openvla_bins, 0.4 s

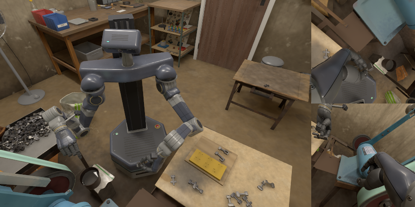R -368 246 799, 32 89 32, 55 11 -83, 10, tips 15 29 125, 15 65 126, 6 44 74, -10 40 66, -21 39 60. L -66 293 831, -77 11 63, -21 -98 -8, 5, tips 15 -43 122, 23 -63 126, 7 -63 125, -9 -40 59, -21 -38 54. Base. Camera 1424, -2 -74 -67

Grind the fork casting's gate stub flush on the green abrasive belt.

128 128 128 128 128 128 28 128 128 128 128 128 128 128 128 128 128 128 128 128 128 128 128 128 128 128 128 128 0 128 128 128 128 128 128 128 128 128 128 128 128 128 128 128 128 128 178
